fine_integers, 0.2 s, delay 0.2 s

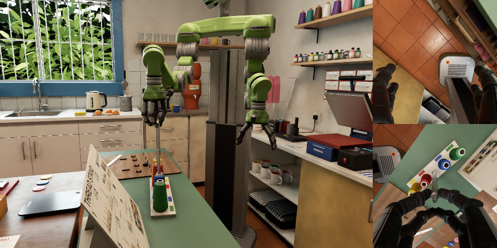R 625 -51 307, 0 0 -100, 100 -3 0, 8, tips 18 -11 147, 18 12 147, -18 6 145, -18 -5 146. L 358 289 207, 0 0 -100, 0 -100 0, 126, tips 18 74 147, 18 -74 147, -18 -74 147, -18 74 147. Base. Camera 1414 523 484, -86 -47 -18, -48 88 1
62472,-5096,30673,22530,21879,24,757,1828,-1142,14651,1842,1215,14668,-1842,550,14536,-1842,-456,14554,35800,28880,20699,-31415,8,14,12610,1842,7400,14657,1842,-7409,14653,-1842,-7409,14653,-1842,7408,14653,0,0,0

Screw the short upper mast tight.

61739,-4998,30656,26471,17041,-37,0,1868,2039,12691,1842,-3049,11608,-1842,-3270,11572,-1842,3412,11491,35807,28839,20705,-31416,9,20,12610,1843,7402,14656,1842,-7410,14652,-1842,-7410,14652,-1842,7410,14652,-2,6,-2
